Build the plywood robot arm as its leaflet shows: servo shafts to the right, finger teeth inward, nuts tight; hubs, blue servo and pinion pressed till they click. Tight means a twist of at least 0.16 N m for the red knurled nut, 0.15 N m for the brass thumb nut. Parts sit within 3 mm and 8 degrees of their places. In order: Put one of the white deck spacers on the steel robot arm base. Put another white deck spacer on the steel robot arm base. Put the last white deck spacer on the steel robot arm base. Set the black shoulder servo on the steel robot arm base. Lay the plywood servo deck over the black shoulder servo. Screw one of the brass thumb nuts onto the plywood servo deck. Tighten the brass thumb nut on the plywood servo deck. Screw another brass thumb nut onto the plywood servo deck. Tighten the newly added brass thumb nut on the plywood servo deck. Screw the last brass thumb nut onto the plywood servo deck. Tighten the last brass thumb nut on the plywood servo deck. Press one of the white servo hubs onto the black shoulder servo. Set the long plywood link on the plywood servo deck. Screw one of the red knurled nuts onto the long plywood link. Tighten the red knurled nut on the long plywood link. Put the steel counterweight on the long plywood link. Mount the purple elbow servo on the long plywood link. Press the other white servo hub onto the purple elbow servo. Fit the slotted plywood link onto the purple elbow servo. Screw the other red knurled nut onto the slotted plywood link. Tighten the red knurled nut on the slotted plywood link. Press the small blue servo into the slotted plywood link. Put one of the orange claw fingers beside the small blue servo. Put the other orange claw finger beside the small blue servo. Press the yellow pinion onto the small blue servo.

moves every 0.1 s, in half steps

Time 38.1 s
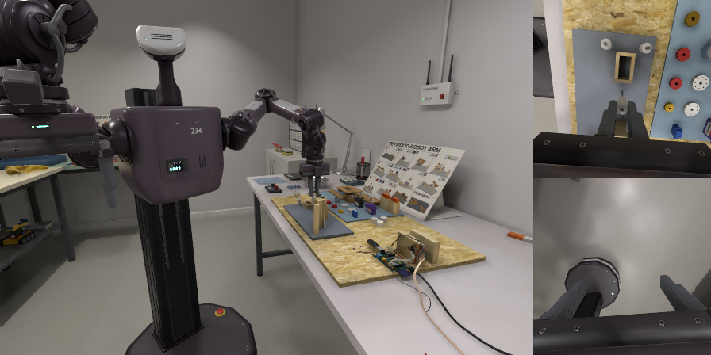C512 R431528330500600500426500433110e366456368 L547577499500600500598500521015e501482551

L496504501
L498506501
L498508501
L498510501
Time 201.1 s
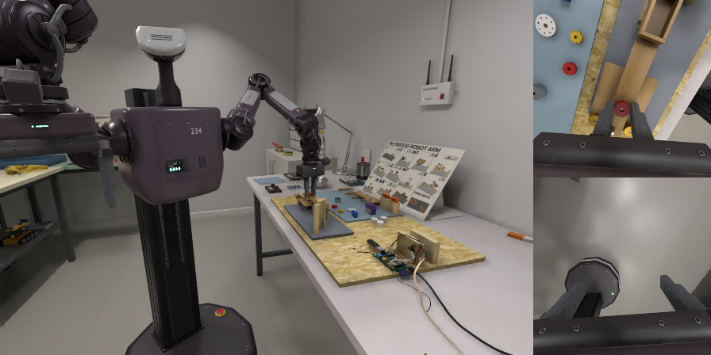C512 R431528330500600500426500433110e366456368 L545580509500600500407500464023e494468545

L498500501500608500500
L498500501500608500500
L498500501500600500510
L498500501500562500508
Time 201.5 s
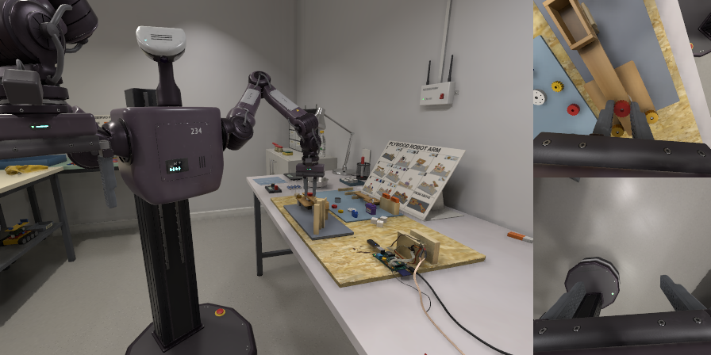C512 R431528330500600500426500433110e366456368 L545580509500600500409500541023e494465542

hold
hold
hold
hold
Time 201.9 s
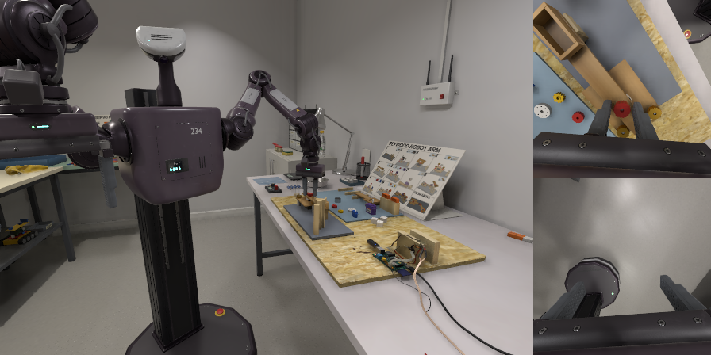C512 R431528330500600500426500433110e366456368 L545580509500600500413500550031e495465542

L499498503500492500500
L499498503500454500500
L498498501500414500500
L498500501499398498500e499524520
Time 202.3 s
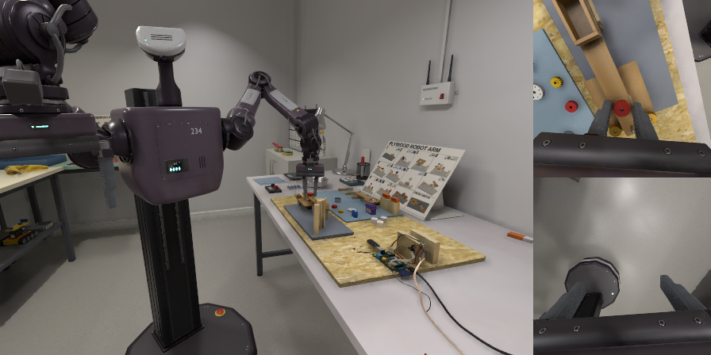C512 R431528330500600500426500433110e366456368 L545580509500600500402500518031e494466543

L498500501500394500500
L498498501500392500500
L500498500500392500500
L497498499500392500500
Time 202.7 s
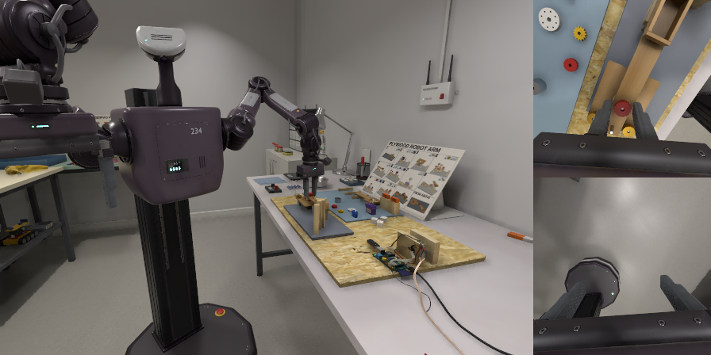C512 R431528330500600500426500433110e366456368 L545580509500600500420500440031e494471547

L498498501500392500500
L498500501499394498500e499524515
L498500501502394499500
L498498501500392500500
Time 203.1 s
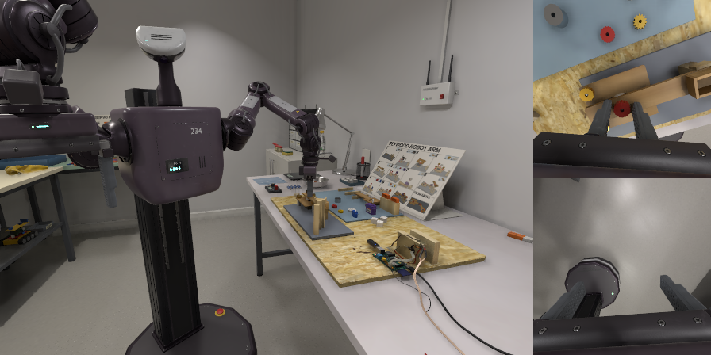C512 R431528330500600500426500433110e366456368 L545580509500600500488500401031e494475550

L499498503500392500500
L498498501500392500500
L498500501500394500500
L498500501500394500500e502522510
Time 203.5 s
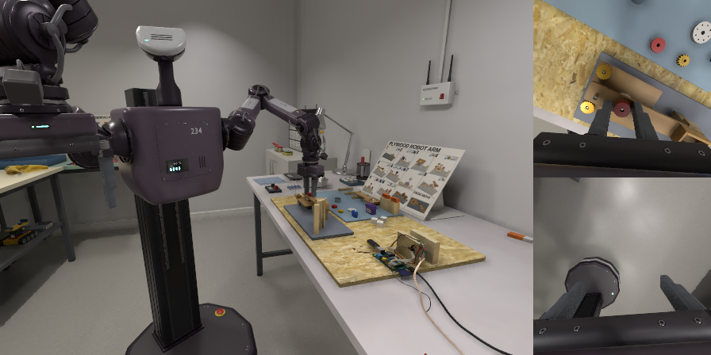C512 R431528330500600500426500433110e366456368 L545580509500600500565500424031e493478552

L498498501500392500500
L498498501500392500500
L498498501500394500500
L498498501500392500500
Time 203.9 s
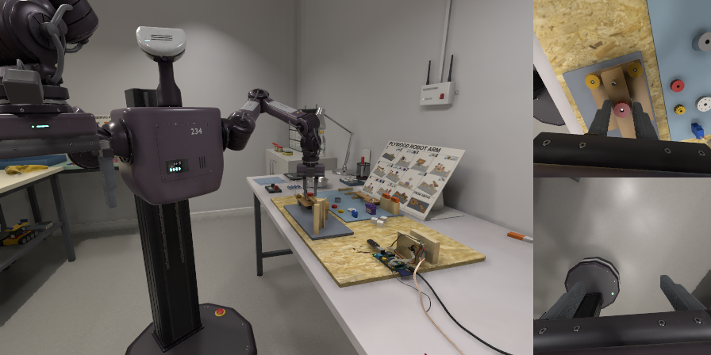C512 R431528330500600500426500433110e366456369 L545580509500600500600500495031e493482554

L498498501500392500500
L498500501500394500500e505520507
L498500501500394500500e504506501
L497498499500392500500e503494497
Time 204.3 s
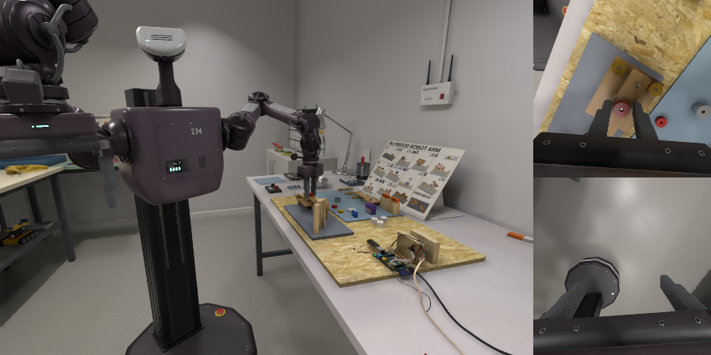C512 R431528330500600500426500433110e366456368 L545580509500600500572500569031e493484555

L497498499500392500500
L498498501500394500500
L499500503500400500500
L498500501500438500500
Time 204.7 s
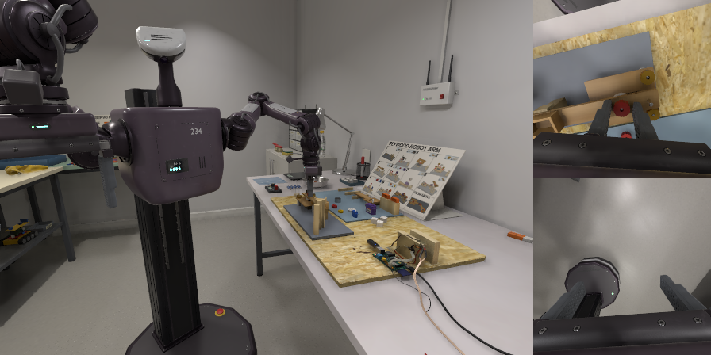C512 R431528330500600500426500433110e366456368 L545580509500600500500500600031e493485555

L498498501500478500500
hold
L498498501499500498469
hold
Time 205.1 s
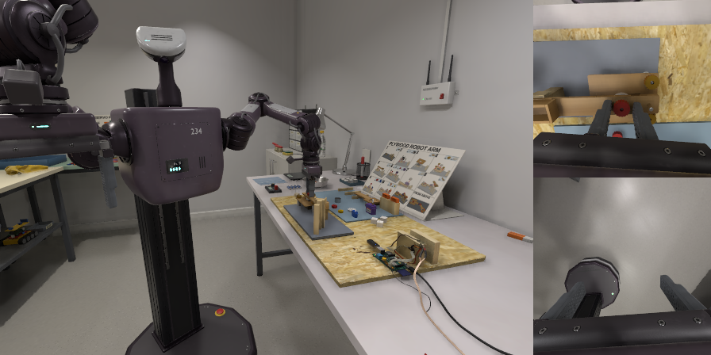C512 R431528330500600500426500433110e366456368 L545580509500600500490500600031e493486555

hold
hold
hold
hold
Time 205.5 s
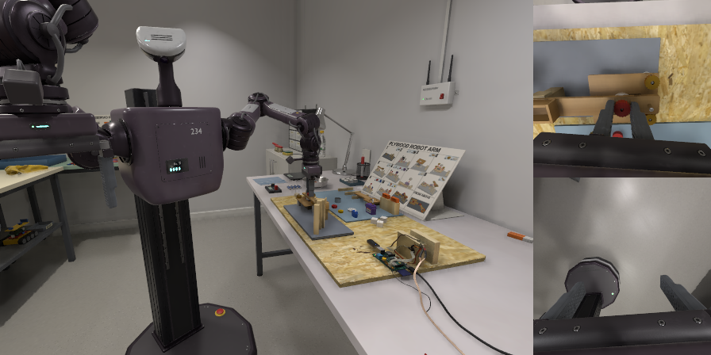C512 R431528330500600500426500433110e366456368 L545580509500600500490500600023e493486555

hold
hold
L498500501500546500500
L498500501500592500500
L498500501500606500500
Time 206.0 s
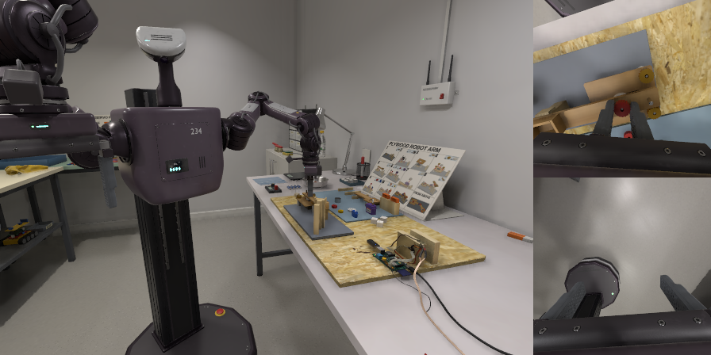C512 R431528330500600500426500433110e366456368 L545580509500600500524500597023e493484555

L498500501502606499500
L498500501502606499500e504490494
L498498501501606502500
L499498503501606502500
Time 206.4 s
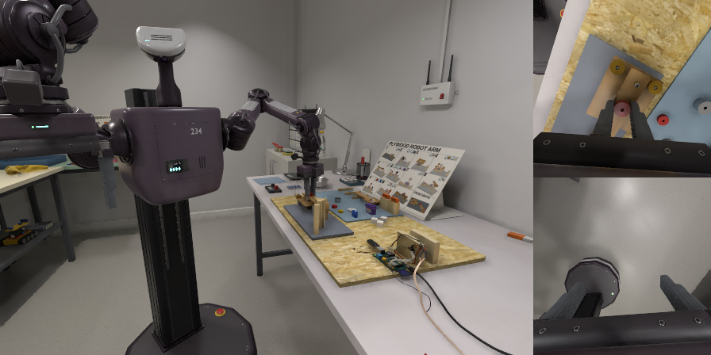C512 R431528330500600500426500433110e366456368 L545580508500600500587500549023e493481553

L499498503500606500500
L498498501501606497500
L498498501501608497500
L499498503500608500500e504488492
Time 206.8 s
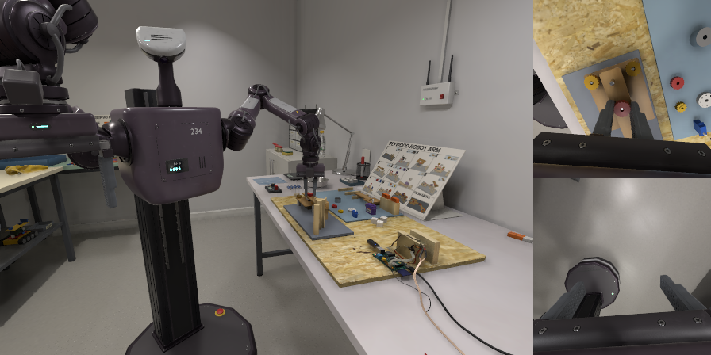C512 R431528330500600500426500433110e366456369 L545580509500600500595500470023e493477551

L499500503500606500500
L498500501502606499500
L498498501502606499500
L498498501500608500500
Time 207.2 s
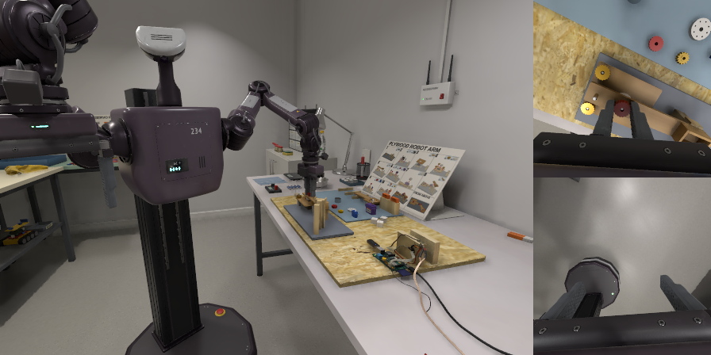C512 R431528330500600500426500433110e366456368 L545580509500600500545500411023e494473549

L498498501500608500500
L498498501500608500500
L498500501500608500500e503488490
L498500501500608500500
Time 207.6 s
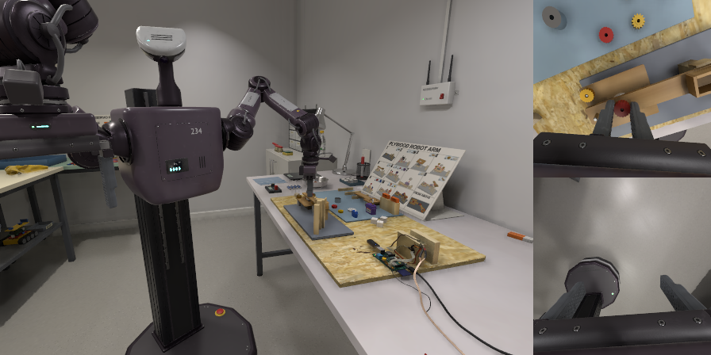C512 R431528330500600500426500433110e366456368 L545580509500600500466500406023e494470546

L498500501500608500500
L498498501500608500500e502500499
L498498501500608500500e499506504
L498498501500608500500
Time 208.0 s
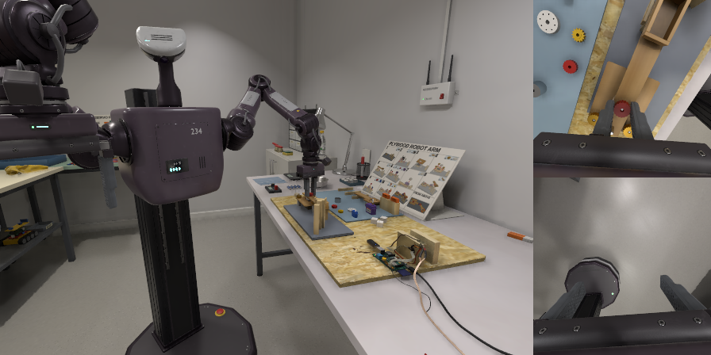C512 R431528330500600500426500433110e366456369 L545580509500600500408500460023e494469545

L498498501500608500500e503502501
L498498501500608500500e502506506
L498498501500600500500
L498498501500562500500
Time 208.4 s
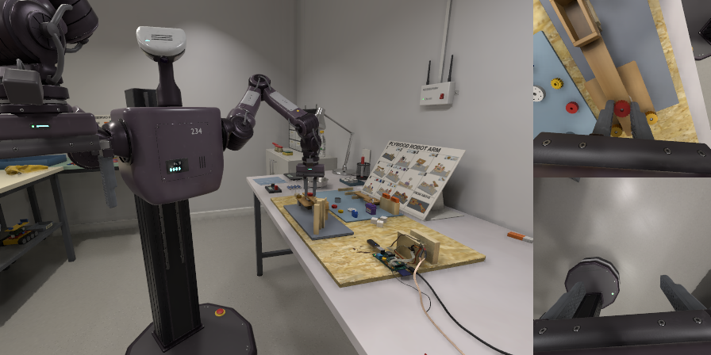C512 R431528330500600500426500433110e366456369 L545580509500600500407500537023e494468545

L498498501500524500500
hold
hold
L498498501500500500510
L498498501500500500508
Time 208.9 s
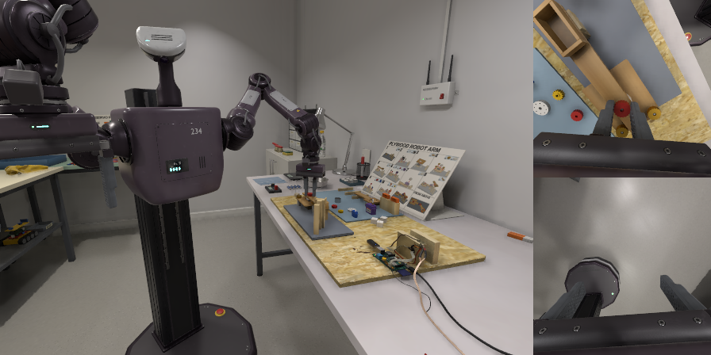C512 R431528330500600500426500433110e366456368 L545580509500600500411500546023e494467544

hold
hold
L498500501499494498500
L498500501499460498500
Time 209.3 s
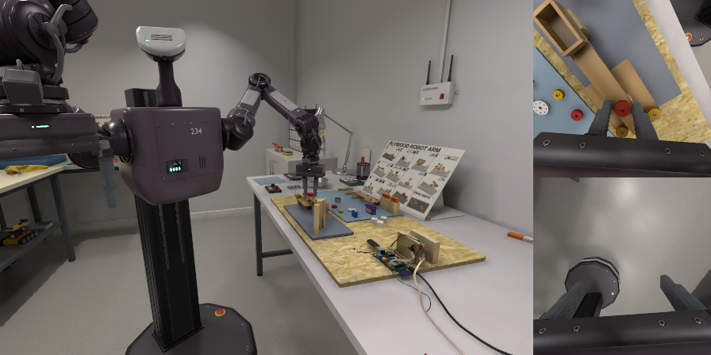C512 R431528330500600500426500433110e366456368 L545580509500600500410500545031e494467544

L498498501500424500500
L498498501500408500500
L498500501500404500500
L496500501500404500500e501522515
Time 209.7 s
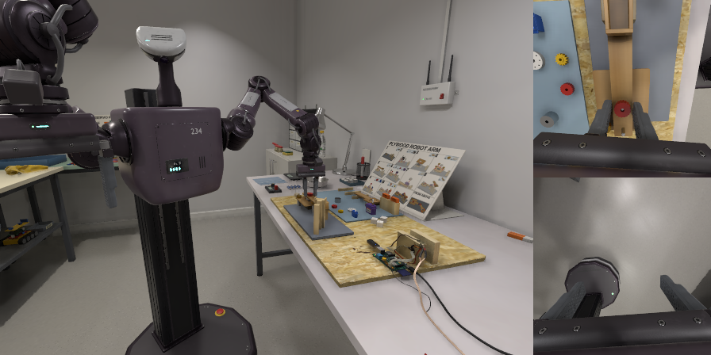C512 R431528330500600500426500433110e366456368 L545580509500600500402500482031e494470547

L498498501500406500500
L498498501500406500500
L498500501500412500500
L498500501500444500500
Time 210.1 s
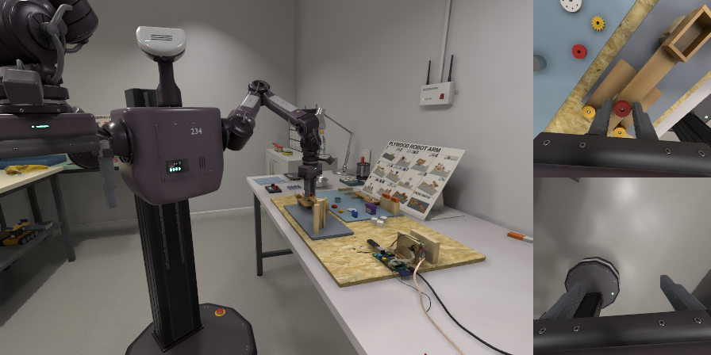C512 R431528330500600500426500433110e366456369 L545580509500600500437500422031e494474549

L498498501
hold
L498498501499500498469
hold
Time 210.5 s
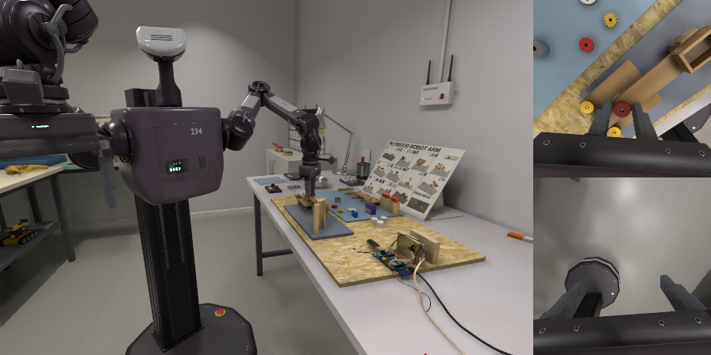C512 R431528330500600500426500433110e366456369 L545580509500600500444500417031e493474549

hold
hold
hold
hold
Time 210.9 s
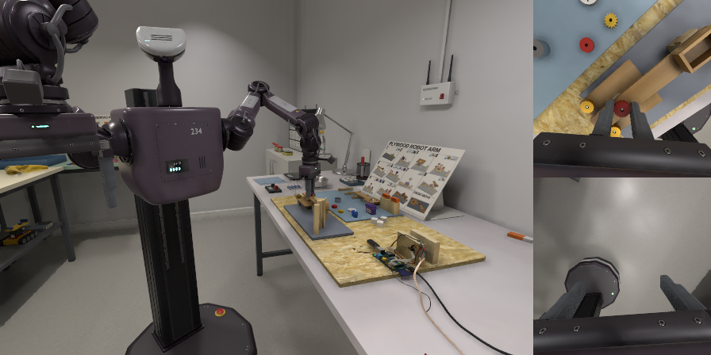C512 R431528330500600500426500433110e366456369 L545580509500600500444500417023e493474549

hold
hold
L498498501500546500500
L498498501500584500500e505492492
L498500501502562499500
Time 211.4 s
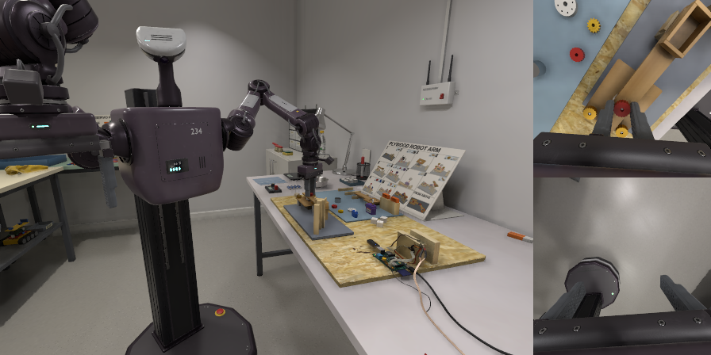C512 R431528330500600500426500433110e366456368 L545580509500600500421500439023e493473549

L498500501500522500500
hold
L498498501500502500500
hold
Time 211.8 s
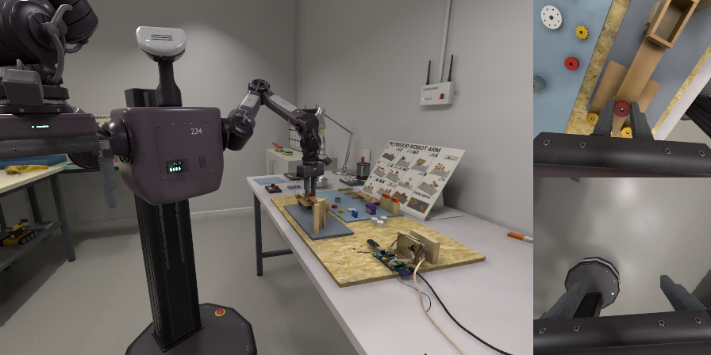C512 R431528330500600500426500433110e366456368 L545580509500600500416500446023e494473548

L498498501500508500500
L498498501500546500500
L498498501500580500500
L498498501500560500500
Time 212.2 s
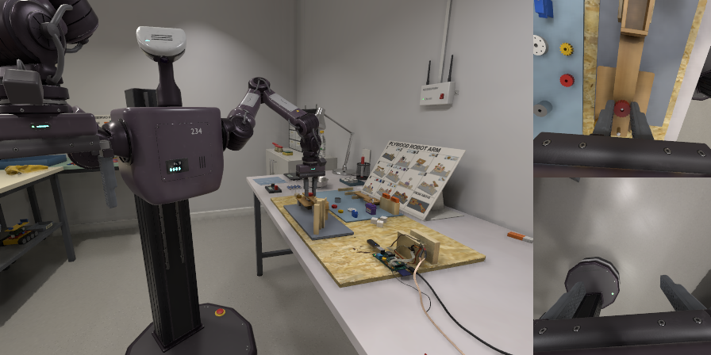C512 R431528330500600500426500433110e366456368 L545580509500600500402500480023e494471547

L498498501500522500500
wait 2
L498498501500502500510
L498498501500502500508
hold
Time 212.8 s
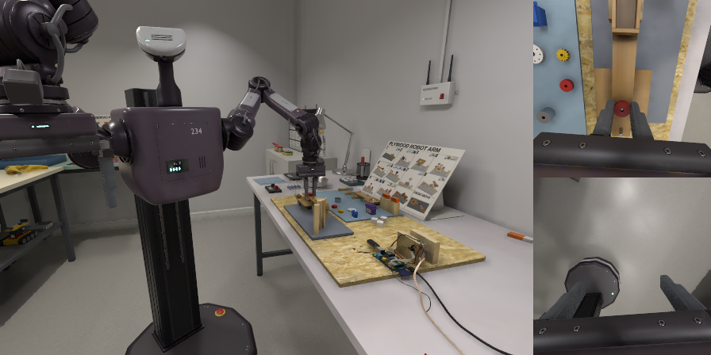C512 R431528330500600500426500433110e366456368 L545580509500600500401500484023e494470547

hold
hold
hold
L498500501500476500500
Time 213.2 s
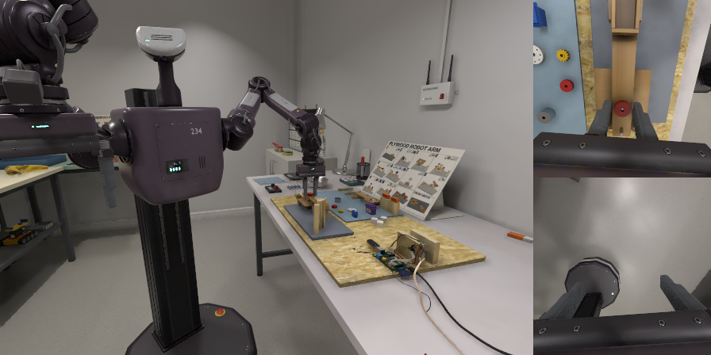C512 R431528330500600500426500433110e366456368 L545580509500600500402500482031e494470547

L498500501500432500500
L498500501502402499500
L498498501501392497500e499524515
L498498501499392498500
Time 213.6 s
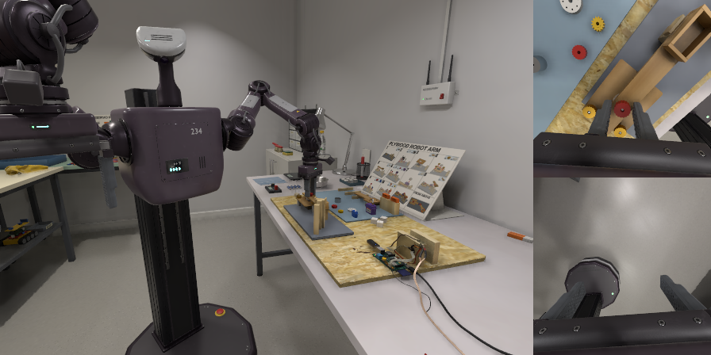C512 R431528330500600500426500433110e366456368 L545580509500600500438500421031e494474549

L498498501498392501500
L498498501500392500500
L498500501500392500500
L498500501500392500500
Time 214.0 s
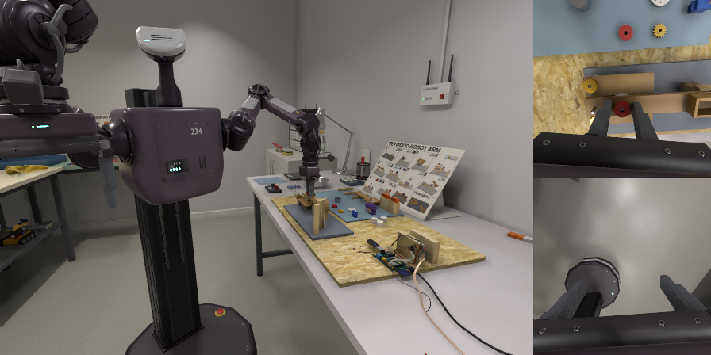C512 R431528330500600500426500433110e366456369 L545580509500600500516500401031e493477551

L498498501500392500500e502522512
L498498501500392500500
L498498501500392500500
L498500501500392500500
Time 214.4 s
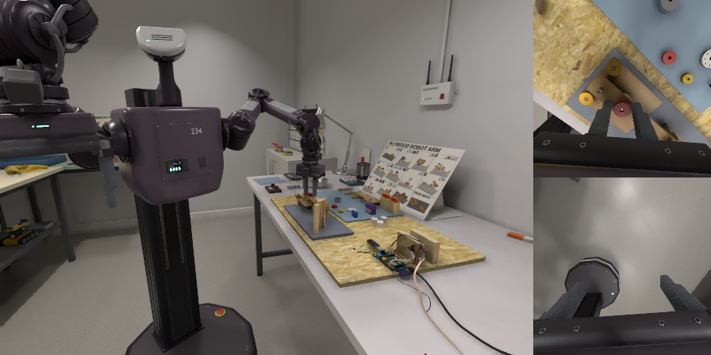C512 R431528330500600500426500433110e366456368 L545580509500600500583500445031e493481553

L498500501500392500500
L498498501500392500500
L498498501500392500500e503520508
L498498501500392500500e503510503
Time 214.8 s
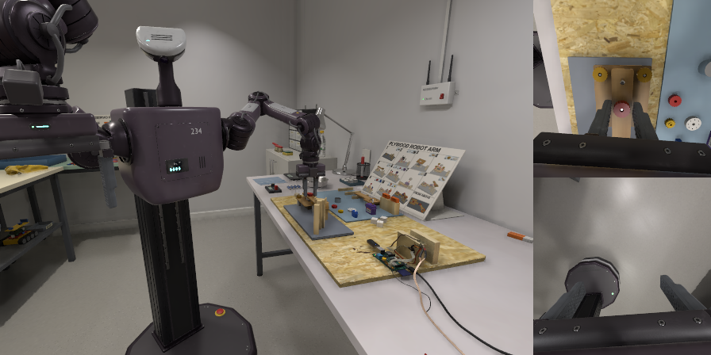C512 R431528330500600500426500433110e366456368 L545580509500600500597500524031e493485555

L498498501500394500500e504492494
L498498501500392500500
L497500499500392500500
L498500501500392500500
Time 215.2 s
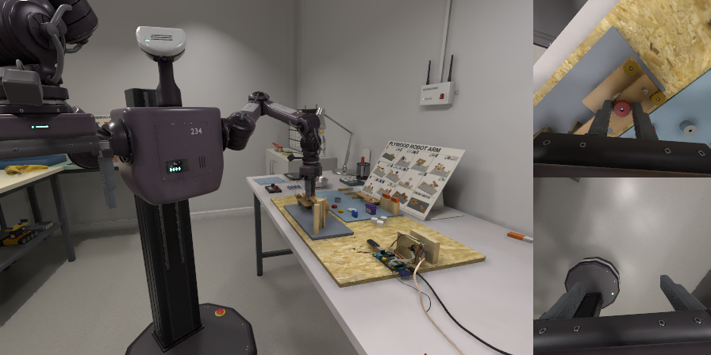C512 R431528330500600500426500433110e366456368 L545580509500600500549500587031e493485555

L498498501500392500500e501494497
L498498501500416500500
L496498501500460500500
hold
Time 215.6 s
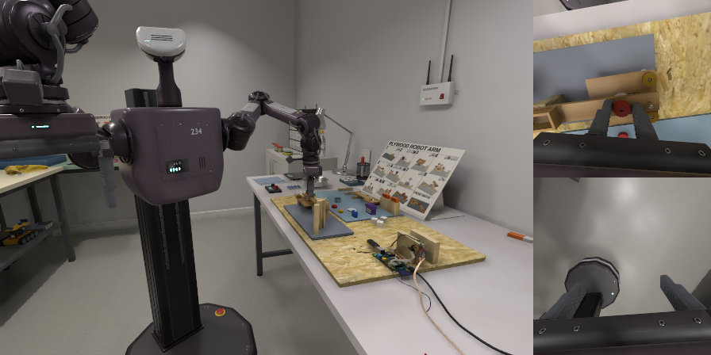C512 R431528330500600500426500433110e366456369 L545580509500600500502500600031e493484555

hold
L498500501500502500470
hold
hold
hold
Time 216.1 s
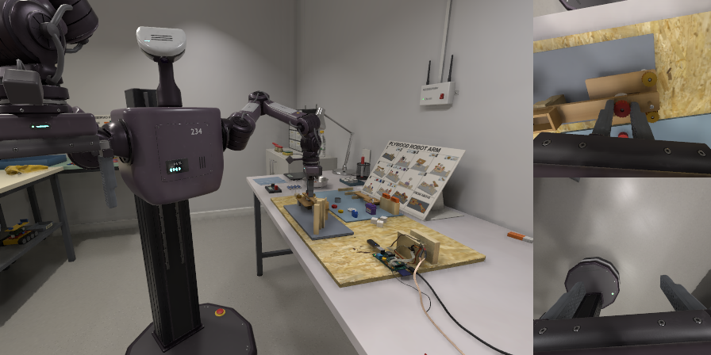C512 R431528330500600500426500433110e366456369 L545580509500600500502500600023e493484555

L498498501
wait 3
L498498501500542500500
L498498501500586500500
L498498501500600500500
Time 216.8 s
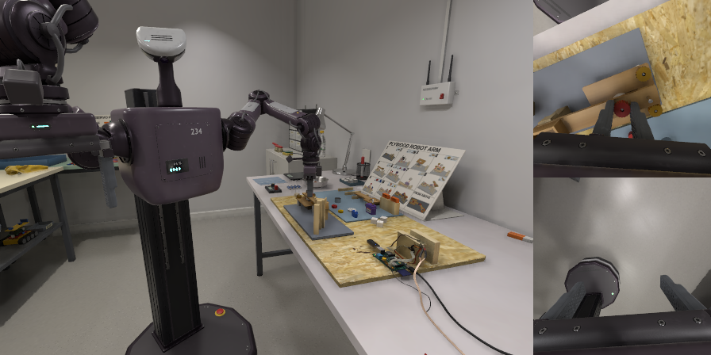C512 R431528330500600500426500433110e366456369 L545580509500600500533500594023e493483554

L498498501500602500500
L498498501499604498500
L498498501499604498500
L498498501502604499500
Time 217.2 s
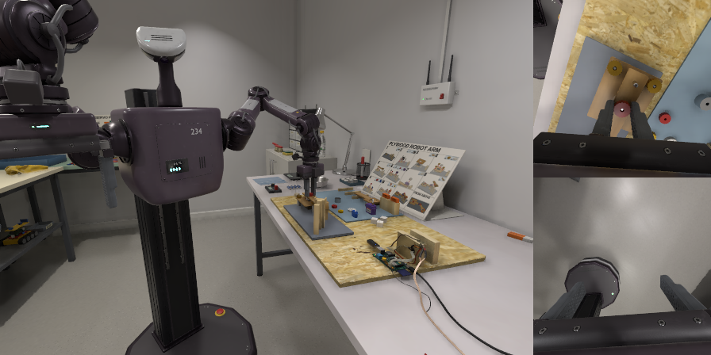C512 R431528330500600500426500433110e366456369 L545580509500600500590500544024e493479552

L498498501502602499500
L498498501500602500500
L498498501500604500500
L498498501500602500500
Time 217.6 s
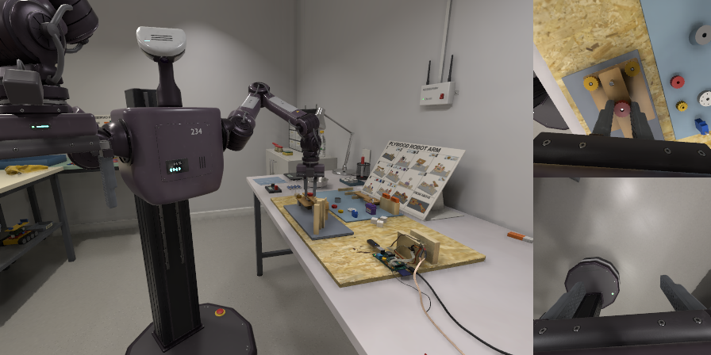C512 R431528330500600500426500433110e366456369 L545580509500600500595500469023e494475550

L498498501500602500500
L498498501500604500500e502488493
L498498501500604500500
L498498501500602500500
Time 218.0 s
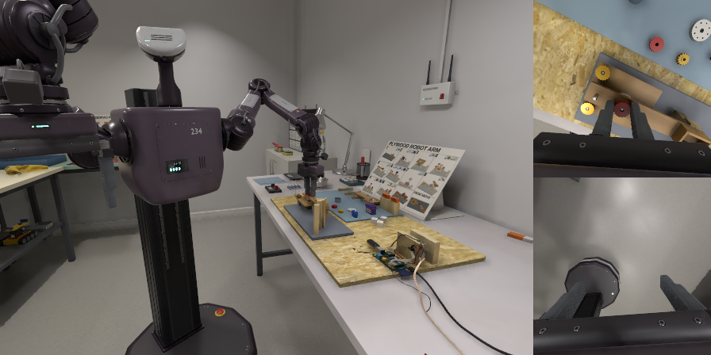C512 R431528330500600500426500433110e366456369 L545580509500600500546500411024e494472548

L498498501500604500500
L498498501500602500500
L498498501500596500500
L498500501500562500500
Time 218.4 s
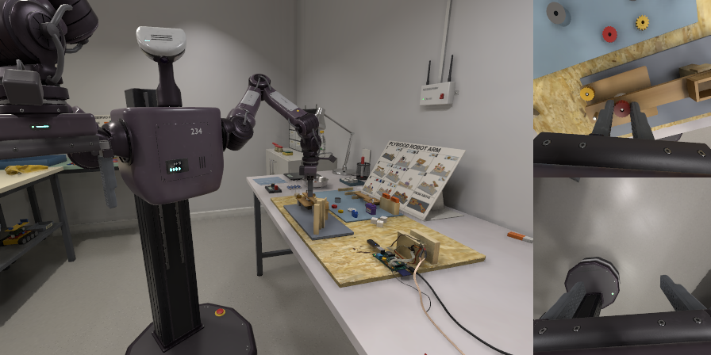C512 R431528330500600500426500433110e366456368 L545580509500600500472500404024e494467544

hold
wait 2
L498498501500500500510
L498498501500500500508
hold
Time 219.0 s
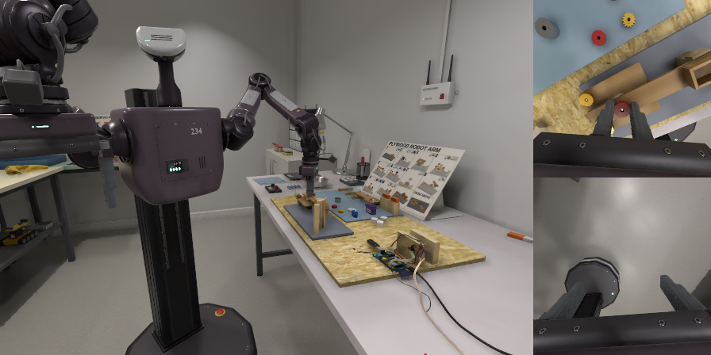C512 R431528330500600500426500433110e366456369 L545580509500600500464500407023e494467544

hold
hold
hold
L498500501500478500500
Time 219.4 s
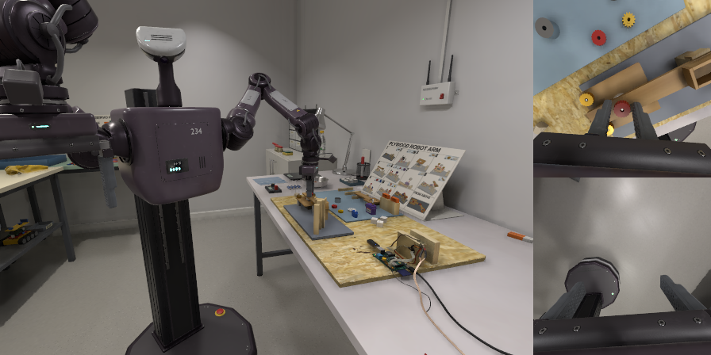C512 R431528330500600500426500433110e366456369 L545580509500600500464500407031e494467544

L498500501500436500500
L498498501499406498500
L498498501499398498500
L498500501500396500500
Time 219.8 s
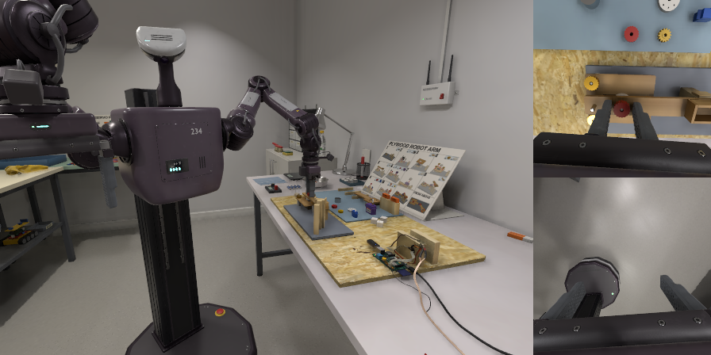C512 R431528330500600500426500433110e366456369 L545580509500600500524500403031e494470546

L498500501500396500500
L498498501500398500500
L498498501500398500500
L496500501500396500500e501524515
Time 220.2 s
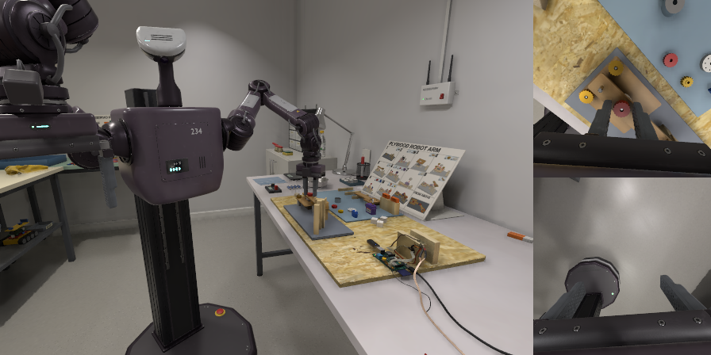C512 R431528330500600500426500433110e366456368 L545580509500600500586500449031e494474549

L498500501500396500500
L498498501500398500500
L499498503500398500500
L498498501500398500500
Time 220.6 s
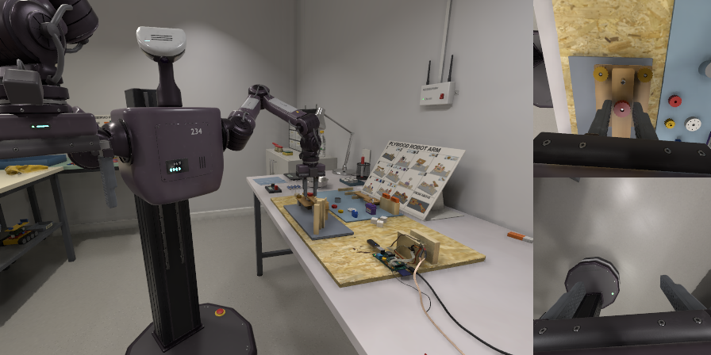C512 R431528330500600500426500433110e366456369 L545580509500600500597500525031e493478552

L498498501500396500500
L498500501499396498500
L498500501499398498500
L498498501500398500500
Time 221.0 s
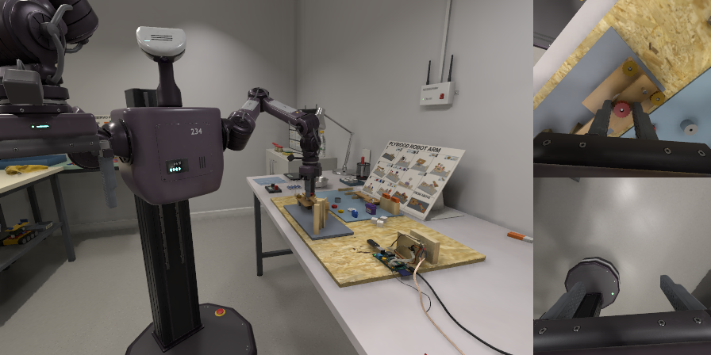C512 R431528330500600500426500433110e366456369 L545580509500600500551500586031e493481553

L498498501500396500500
L498498501500420500500e503518508
L498498501500462500500
L498498501
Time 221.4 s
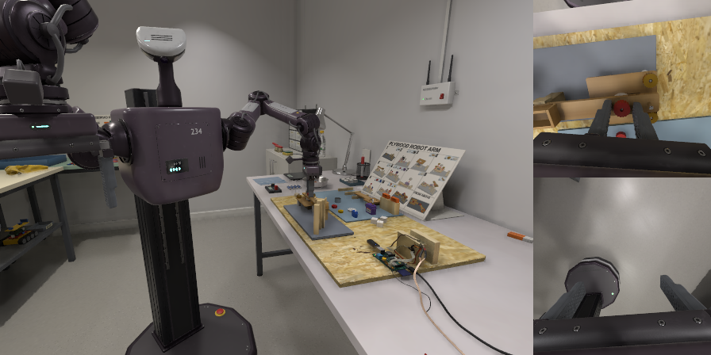C512 R431528330500600500426500433110e366456369 L545580509500600500497500600031e493484555

hold
L497500499500502500470
hold
L498498501
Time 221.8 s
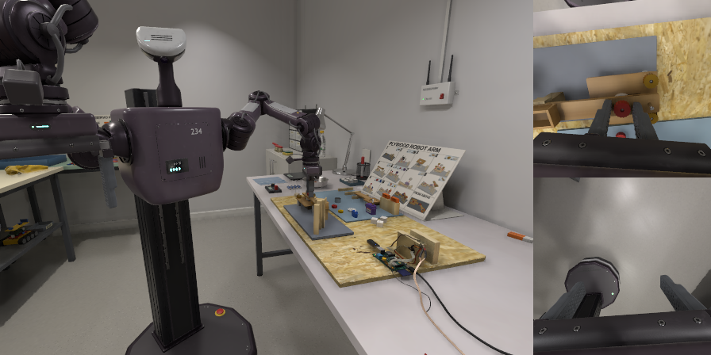C512 R431528330500600500426500433110e366456369 L545580509500600501497499600027e494484554

hold
hold
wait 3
L498498501500542500500
L498498501500586500500
